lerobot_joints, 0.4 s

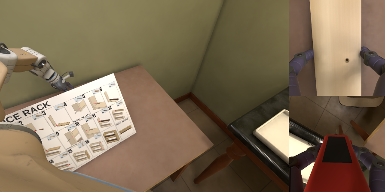R joints 127 39 -105 121 -83 28 80, 330 -261 295, 0 0 -100, 0 100 0, 34, tips 0 -27 145, 0 24 146. L joints 70 69 -117 41 -33 40 144, 348 663 24, 29 -17 -94, -49 -87 0, 72, tips 0 46 146, 0 -43 146. Torso joints 530. Base. Camera 87 43 617, 57 34 -74, 52 -86 0
{"right_j1.pos": 126.9, "right_j2.pos": 39.4, "right_j3.pos": -104.5, "right_j4.pos": 121.3, "right_j5.pos": -83.5, "right_j6.pos": 27.9, "right_j7.pos": 80.0, "right_grip.pos": 27, "right_thumb_x.pos": 0.0, "right_thumb_y.pos": -26.8, "right_thumb_z.pos": 144.8, "right_index_x.pos": 0.0, "right_index_y.pos": 24.3, "right_index_z.pos": 145.7, "left_j1.pos": 70.4, "left_j2.pos": 68.9, "left_j3.pos": -116.8, "left_j4.pos": 40.9, "left_j5.pos": -32.8, "left_j6.pos": 40.1, "left_j7.pos": 144.2, "left_grip.pos": 57, "left_thumb_x.pos": 0.0, "left_thumb_y.pos": 45.6, "left_thumb_z.pos": 145.6, "left_index_x.pos": 0.0, "left_index_y.pos": -43.4, "left_index_z.pos": 146.3, "t1.pos": 529.7, "forward.pos": 0.0, "left.pos": 0.0, "turn_left.pos": 0.0}

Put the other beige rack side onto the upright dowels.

{"right_j1.pos": 126.9, "right_j2.pos": 39.4, "right_j3.pos": -104.5, "right_j4.pos": 121.3, "right_j5.pos": -83.6, "right_j6.pos": 28.1, "right_j7.pos": 79.9, "right_grip.pos": 15, "right_thumb_x.pos": 0.0, "right_thumb_y.pos": 12.3, "right_thumb_z.pos": 125.7, "right_index_x.pos": 0.0, "right_index_y.pos": -27.8, "right_index_z.pos": 109.6, "left_j1.pos": 80.7, "left_j2.pos": 73.0, "left_j3.pos": -118.3, "left_j4.pos": 46.5, "left_j5.pos": -42.3, "left_j6.pos": 36.6, "left_j7.pos": 139.3, "left_grip.pos": 46, "left_thumb_x.pos": 0.0, "left_thumb_y.pos": 0.6, "left_thumb_z.pos": 131.6, "left_index_x.pos": 0.0, "left_index_y.pos": 18.1, "left_index_z.pos": 118.4, "t1.pos": 529.9, "forward.pos": 0.0, "left.pos": 0.0, "turn_left.pos": 0.0}
